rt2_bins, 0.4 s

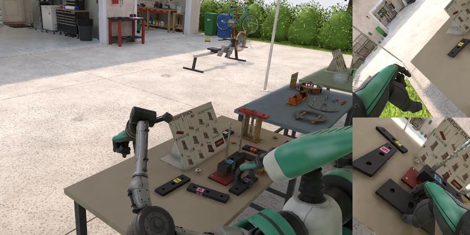R 593 -331 15, 0 3 -100, 94 34 1, 50, tips 16 14 125, 21 80 126, 3 78 125, -12 77 122, -27 86 110. L 539 338 363, 0 1 -100, -100 0 0, 52, tips 15 -1 125, 15 -92 125, 6 -44 74, -10 -40 66, -22 -39 60. Base. Camera -322 792 907, 75 -55 -37, -58 -82 5

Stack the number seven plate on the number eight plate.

0 128 128 137 128 129 127 161 128 128 128 128 128 128 128 128 128 128 128 128 128 128 128 128 128 128 128 128 128 118 128 128 128 128 128 128 128 128 128 128 128 128 128 128 128 128 128 128
